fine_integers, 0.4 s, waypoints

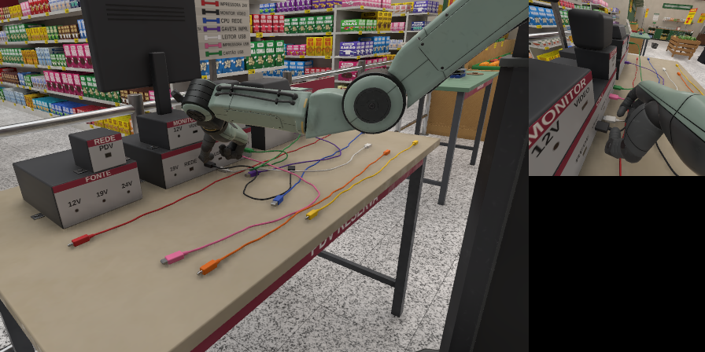R 149 -715 57, -5 -49 -87, -100 7 1, 14, tips 22 33 129, 23 80 131, 8 52 90, -13 49 80. Base. Camera 760 -28 365, -71 -60 -37, -64 77 -3
14932,-71497,5732,18520,-19888,4763,1434,2231,3257,12851,2313,7984,13071,808,5217,8974,-1347,4861,7991,0,0,0

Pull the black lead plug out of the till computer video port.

14827,-74131,2965,18592,-19746,4708,1384,2214,3244,12848,2313,7984,13060,808,5261,8940,-1344,4875,8007,1,0,-1
